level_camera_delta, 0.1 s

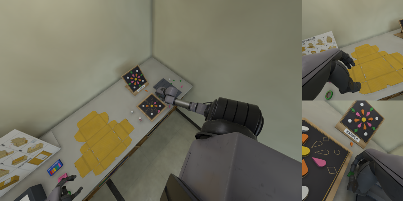R 81 878 462, 0 100 0, -68 0 73, 4, tips 15 31 109, 21 54 110, 5 44 70, -11 40 63, -27 38 56. L -383 647 -166, 22 94 26, 76 -1 -64, 50, tips 15 -14 124, 23 -79 125, 5 -79 125, -11 -41 66, -27 -38 59. Base. Head -60 65. Camera 1660, 0 90 43, 100 0 0

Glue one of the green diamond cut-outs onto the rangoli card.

R498486496500498500496t501508497i499492496m500500497r500500497l500500498 L500500500t500500500i500501500m500499500r500500499l500500500 B500500500
